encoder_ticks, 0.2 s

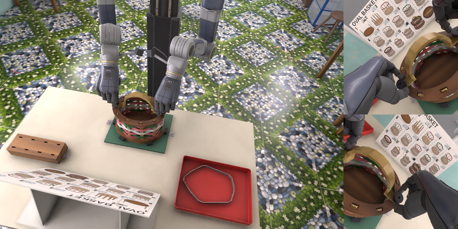R joints 39 1 -62 117 -9 -82 15, 414 -90 149, 0 0 -100, 99 13 0, 12, tips 15 28 124, 15 67 125, 6 43 68, -10 41 61, -21 39 55. L joints 1 1 -20 117 -3 -81 6, 417 91 149, 0 -1 -100, -98 22 0, 11, tips 16 -29 124, 15 -67 125, 7 -43 70, -10 -41 62, -21 -39 56. Torso joints 660. Base. Camera 977 170 813, -63 -5 -77, -16 98 7
2495,2061,1341,3380,1951,1118,2213,12,15,28,124,15,67,125,6,43,68,-10,41,61,-21,39,55,2059,2060,1819,3376,2010,1129,2119,11,16,-29,124,15,-67,125,7,-43,70,-10,-41,62,-21,-39,56,660,0,0,2048

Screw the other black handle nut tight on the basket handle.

2501,2052,1348,3381,1964,1128,2180,10,15,31,124,15,66,125,6,43,74,-10,41,66,-21,39,60,2055,2060,1815,3374,1991,1127,2148,7,15,-31,124,15,-64,125,7,-44,75,-10,-40,66,-21,-39,60,660,0,0,2048
